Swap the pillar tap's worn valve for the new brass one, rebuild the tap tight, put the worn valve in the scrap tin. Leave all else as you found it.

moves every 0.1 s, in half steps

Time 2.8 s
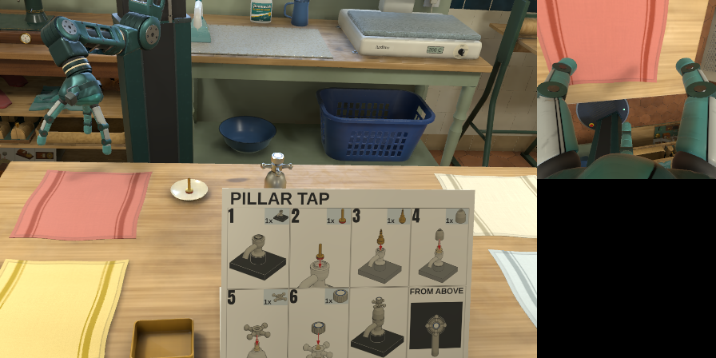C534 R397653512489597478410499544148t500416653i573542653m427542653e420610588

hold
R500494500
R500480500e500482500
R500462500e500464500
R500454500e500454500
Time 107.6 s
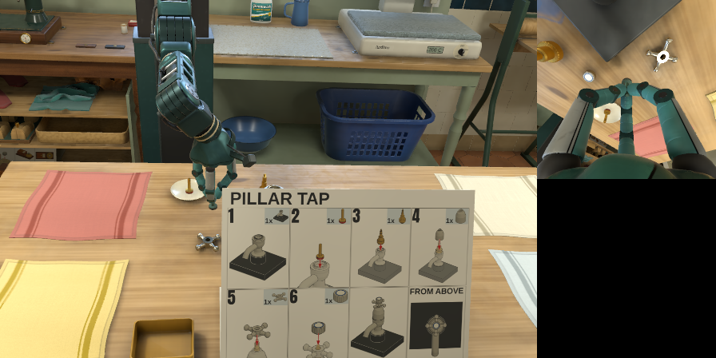C534 R481659471500600500412501453002t500491652i509505652m493504652e454593527

R484548505
R496534500
R500524500
R500514502
hold
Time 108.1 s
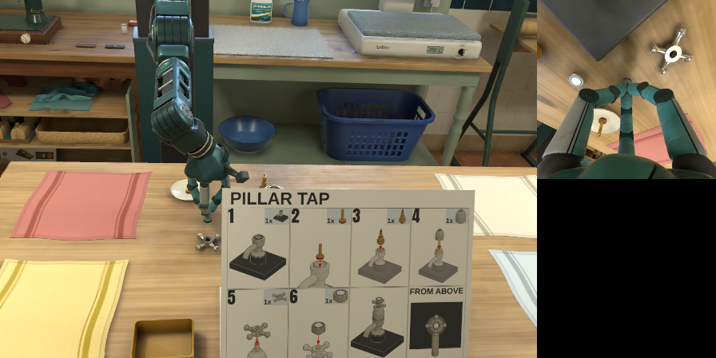C534 R478670472500600501411500454002t500491652i509505652m493504652e453592526

hold
hold
Rt500506497i492495495m508495495
R500500498500498500500t500502499i497498499m503498499
Rt500499500i501500500m499500500
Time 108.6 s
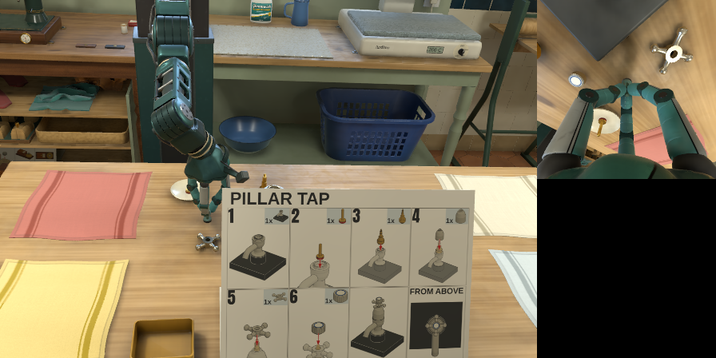C534 R478670472500600500412500453003t500490652i509505652m492505653e453592526

R500498500500502500500t500499500i501501500m499501500
R500484500t500498500i502501500m498501500
R500468500t500498500i502501500
R497454506500504500500t500494500i505503500m494503500
R490452519500508500500t500493500i505503500m493504500
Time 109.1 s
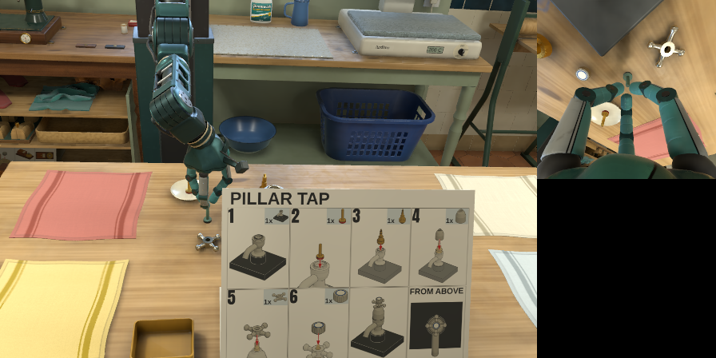C534 R478663473500600500410500455012t500486652i513508652m488507653e453594529

R479462540500518500500
R469478561500526500500
R462490574500532500500
R461498578500534500500
R464506571502532502500
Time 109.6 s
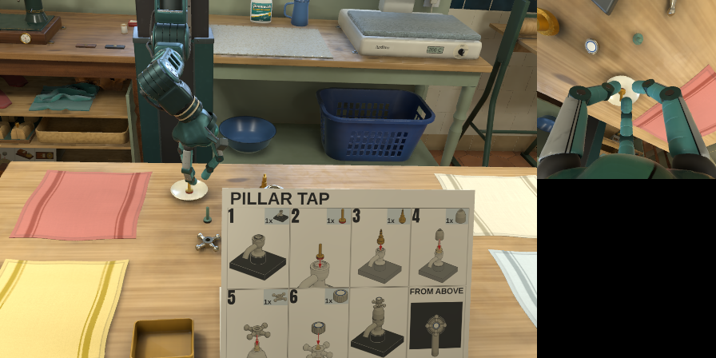C534 R469658490501600500402501479021t500481652i516509652m484509653e448603550

R469510561502528502500
R478512542500520500500
R486514527500514500500
R493512513
R496510504
